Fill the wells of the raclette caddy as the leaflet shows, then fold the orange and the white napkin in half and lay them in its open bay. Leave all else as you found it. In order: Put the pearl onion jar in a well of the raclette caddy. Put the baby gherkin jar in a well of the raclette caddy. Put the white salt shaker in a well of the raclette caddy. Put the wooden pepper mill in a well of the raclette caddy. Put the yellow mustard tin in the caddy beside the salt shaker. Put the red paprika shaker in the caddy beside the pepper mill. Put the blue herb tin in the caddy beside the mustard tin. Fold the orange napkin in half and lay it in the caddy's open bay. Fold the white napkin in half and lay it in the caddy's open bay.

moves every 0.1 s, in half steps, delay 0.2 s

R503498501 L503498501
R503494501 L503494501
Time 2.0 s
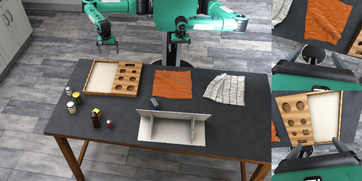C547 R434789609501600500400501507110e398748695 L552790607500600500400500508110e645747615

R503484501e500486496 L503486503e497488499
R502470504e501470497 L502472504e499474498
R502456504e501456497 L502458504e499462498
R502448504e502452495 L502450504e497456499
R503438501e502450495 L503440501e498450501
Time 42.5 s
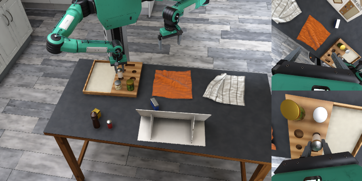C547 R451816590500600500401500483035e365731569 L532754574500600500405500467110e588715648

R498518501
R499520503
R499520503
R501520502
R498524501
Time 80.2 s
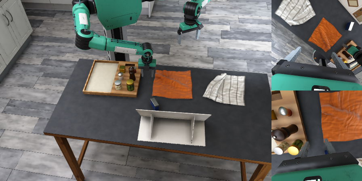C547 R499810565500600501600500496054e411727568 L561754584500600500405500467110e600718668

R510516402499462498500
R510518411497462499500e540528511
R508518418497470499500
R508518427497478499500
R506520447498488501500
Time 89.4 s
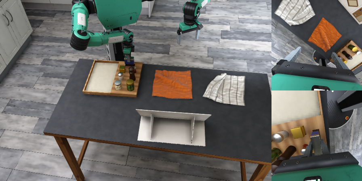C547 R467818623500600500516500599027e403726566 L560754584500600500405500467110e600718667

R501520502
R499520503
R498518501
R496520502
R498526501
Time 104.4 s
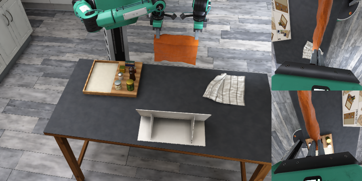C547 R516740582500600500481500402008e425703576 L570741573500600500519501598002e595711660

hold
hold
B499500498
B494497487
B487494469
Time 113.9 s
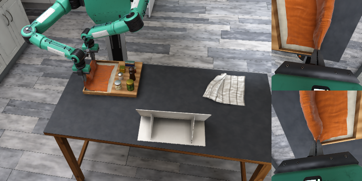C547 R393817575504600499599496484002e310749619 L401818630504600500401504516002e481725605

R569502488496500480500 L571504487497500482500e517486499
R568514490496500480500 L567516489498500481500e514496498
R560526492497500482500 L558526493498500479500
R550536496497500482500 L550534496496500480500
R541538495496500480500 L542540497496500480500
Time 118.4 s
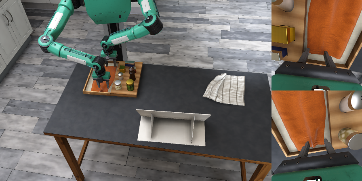C547 R423825569501600499599499484052e337756605 L430828624501600499401501516052e510730605

R500402500 L499402503e517440508
R501410502501500502500 L501410502501500502500e522444510
R501428502 L501428502
R502450504 L501452502
R501474502 L499474503
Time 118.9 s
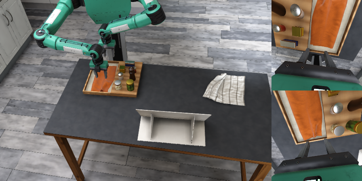C547 R423803569501600499599499484052e336744603 L431805624500600499401500516052e515715607

hold
hold
hold
hold
hold
hold
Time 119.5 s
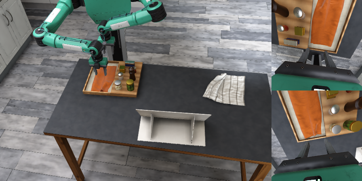C547 R423799569501600500599499484052e336743603 L430801624500600500401500516052e516713608

R499500503
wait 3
L501490502
L501480502
L501464502
L501454502
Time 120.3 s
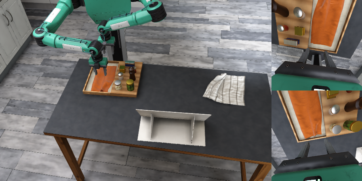C547 R422800569501600500599499484052e335743603 L430800624501600500401501516052e516712608

L501458502
L501472502
L501486502
hold
hold
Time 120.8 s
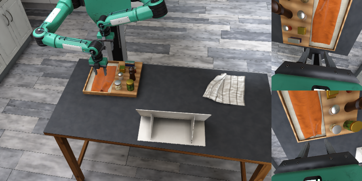C547 R422800569501600500599499484052e335743603 L430792624500600500401501516052e518707609

hold
B503503503
B509508507
L503498501501500502500 B516515513
L507500497 B522521519
R508500499501500502500 B528527525
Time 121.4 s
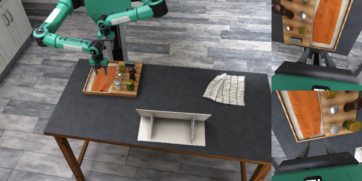C547 R426799568501600499599499485052e341743598 L433791623501600499401501515052e523708608

R505498502 B534532529
B539537533
B543541537
B546545540
B548548543
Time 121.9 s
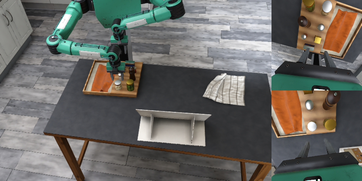C547 R459800552500600500600500495052e374743573 L461792607500600500400500505052e554708602

B550550545
B552551546
B552552546
B552552546
B551550545
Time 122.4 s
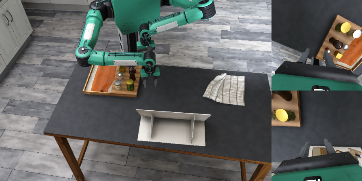C547 R513800535500600500599500511052e426743542 L506792590500600500401500489052e599708600

B549547543
B545545540
B542541537
B538537533
L497498503 B533531529
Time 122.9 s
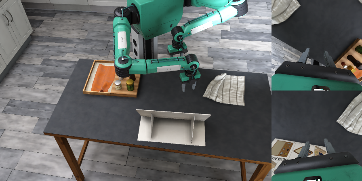C547 R573800527500600500596500528052e479743521 L557792580500600500404500473052e642708604

B527526524
B521520519
B515515513
B509508507
hold
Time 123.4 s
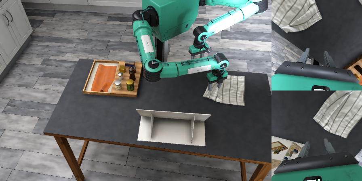C547 R600800527500600500594500535052e509743513 L580792579500600500406500465052e664708609

hold
hold
hold
hold
hold
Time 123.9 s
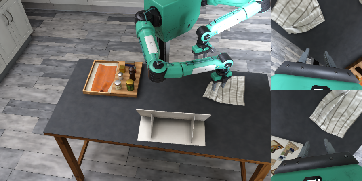C547 R602799527500600500593500536052e511743512 L582791578500600500407500464052e665708609

hold
hold
R508502503500504500500 L511502504500502500500
R520508502500510500500 L526508504500506500500
R541518504500520500500 L551516506500512500500
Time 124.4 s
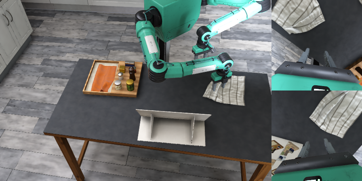C547 R603800527500600500593500536052e511743513 L582792578500600500406500465052e666708610

R556524504500528500500 L572524510500518500500
R565528505500532500500 L588530512500522500500
R567528504498536501500 L596532515500526500500e561520572
R563528504497538499500 L600534514500528500500e556518574
R558526503499538498500 L599534512499530498500
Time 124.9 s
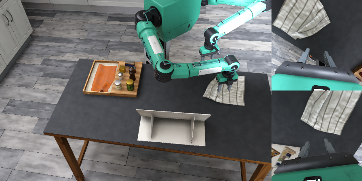C547 R616806527500600501599500514052e525747516 L599798580500600500402500478052e679713623

R551524502499538498500 L597534513499532498500
R549524503500538500500 L596534511499534498500
R555528502500528500500 L594534512500536500500
R560532502499516498500 L592534511500536500500e526516561
R546528502497510499500 L592532511500528500500e524514560
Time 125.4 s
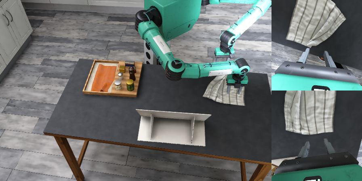C547 R630813527499600501598501480052e539752523 L625807582500600500400500507052e691718643

R527522502497506499500 L589532510499518498500e518514551
R509510501 L583532510499510498500
R501502502 L573530508
L553524506502502499500
L530518504
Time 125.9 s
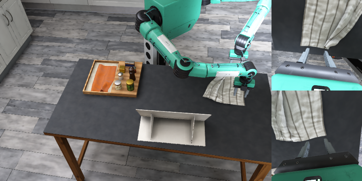C547 R640819528500600500596500474052e546754528 L649816585500600500403500526052e696722657

L512508502499502498500
hold
hold
hold
L498498501
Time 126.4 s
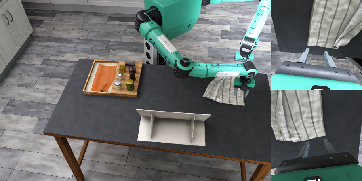C547 R640819528500600500596500474052e546754528 L655819586500600500404500527052e696723659

R497498499 L497498499
L495498498
hold
R496498500
hold
hold
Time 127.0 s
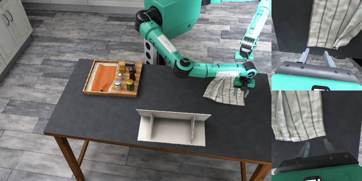C547 R640819527500600500596500474052e546754528 L655819585500600500404500527052e696723659

R499506503 L498508501
R499518507 L498520501
R500538511 L500540500
R501552513e513524516 L499552498e495526478
R501558513e514526518 L499558498e494528476
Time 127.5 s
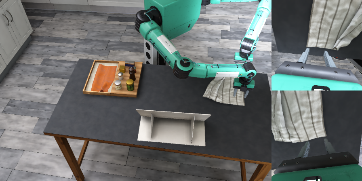C547 R640823528500600500596500474052e547756529 L655824585500600500404500527052e696726658

R502554510e514526518 L497556499e495530478
R499546507e510518513 L498548501e495528483
R497534503e510520513 L497536499
R498522501 L498524501
R496518502 L498516501
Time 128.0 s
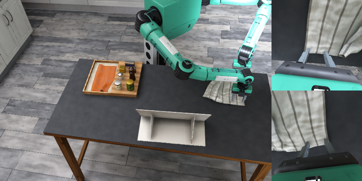C547 R641836530500600500596500474052e549761532 L655838585500600500404500527052e695732653

L498508501
R498502501 L498508501500500500497
R498502501500502500497 L498508501500500500496
R498502501500502500496 L498506501500500500509
hold
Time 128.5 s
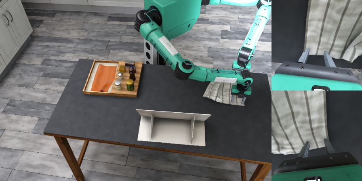C547 R641838531500600499596500473050e549763533 L655839585500600500404500527049e695733653

hold
R496502502500500500497 L498506501500500500495
R496502502500500500490 L496504502500500500490
R496502500500500500495
R496502500500500500503
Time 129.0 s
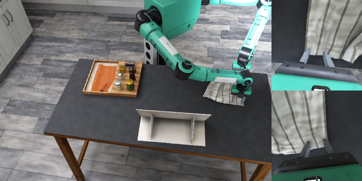C547 R641838531500600500596500473039e549763533 L655839584500600500404500527040e695733653

R494502501500500500495 L497504503500500500495
L494504502
hold
hold
R496502500500500500494 L497504503500500500494
L495504504
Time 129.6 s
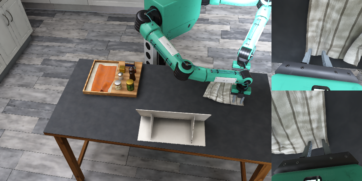C547 R640838531500600500596500473036e549763532 L654839584500600499404500527036e695733653

R494502501500500500493 L497504503502500499492
L495504504
R494502501501500502492 L494504502500498500492
R492502501
R492502501500500500492 L494504502500500500492
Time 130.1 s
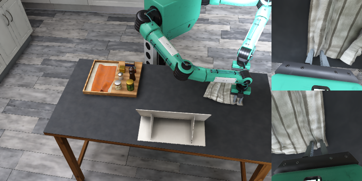C547 R640838531500600500596500473016e548763532 L654839585500600500404500527015e695733653

R492502501500500500492 L494504502502500499492
R492502501500500500495 L493504503502500499495
R492502501 L493504503500500500495
L493504503500500500495
R492502501 L491504504
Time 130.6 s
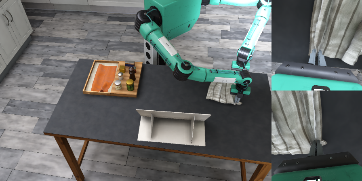C547 R639838531501600500596499473002e547763532 L654839585500600500404501527009e695733652

R490502502 L491504504
L491504504
R491500499 L489502505
R489490500 L489492505
R489478500 L492480506
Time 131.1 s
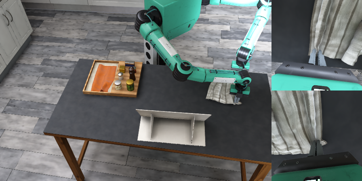C547 R639838531501600500596499473002e547763531 L653839585501600499404501527009e695733652

R492468501 L493470503
R494468502 L494468502
R496480502 L496480502
L498492501
hold
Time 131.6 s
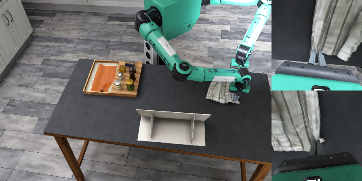C547 R637833532500600500596500473002e545761529 L651833585500600500404500527009e695731654

hold
hold
R492486501 L493484503
R488468503 L489468505
R480442504 L481442506e500470504
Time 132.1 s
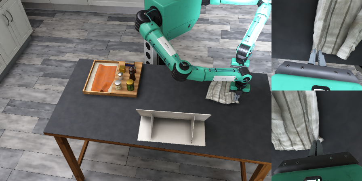C547 R637832532500600500596500473002e545761529 L651833586500600500404500527009e695731654

R475420507e481460476 L473422507e501458508
R468406507e476450474 L469406509e500452511
R469398509 L467400510e498450510
R467398510 L467398510e499452513
R469398509 L469398509e497454512
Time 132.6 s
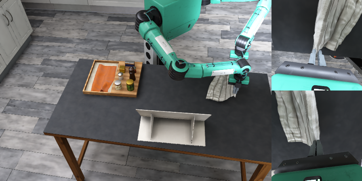C547 R631812533501600500596499473002e538751522 L645813587501600499404501527009e695720657

R471398508 L470398506e497452512
R471398508 L471400508e494452511
R474394505 L475396507e491450510
R478392505 L477394508e490452513
R483390505 L483390505e489450516
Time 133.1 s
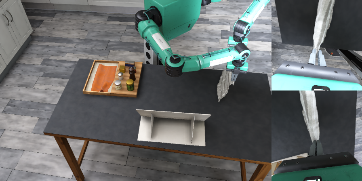C547 R624786535500600500596499473002e532738518 L638786589501600500404501527009e694707661

R486386504 L486388504e490452517
R493384503 L492386501e490456517
R496386502e506416508 L494388502e487458516
R498392501e503410512 L496392502e487460514
R496400500e500410515 L498402501500500500500e487464510
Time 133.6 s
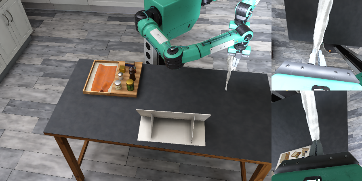C547 R622754536500600500596500473002e532721518 L636754590500600500404500527009e690694666

R496428500e502436514 L496428502e490474507
R498454501e502464510 L496454502
R498480501 L498478501
hold
hold
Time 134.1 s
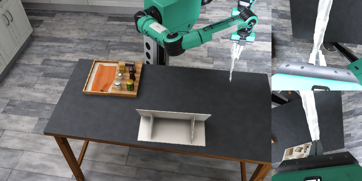C547 R622740536500600500596500473002e532706521 L636741590500600500404500527009e688688668

hold
hold
hold
hold
L496500502
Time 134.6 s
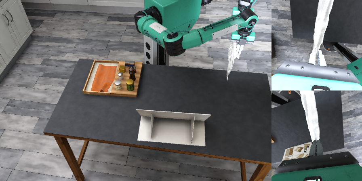C547 R622740536500600500596500473002e532706521 L636741590500600500404500527009e688688668

hold
hold
hold
B499499500
B496496497
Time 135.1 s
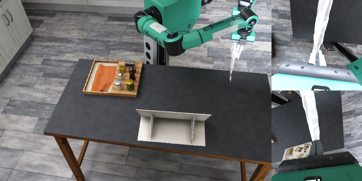C547 R622740536500600500596500473002e532706521 L636741590500600500404500527009e688688668

B490491491
B483485485
B476479480
B470473475
B464468470
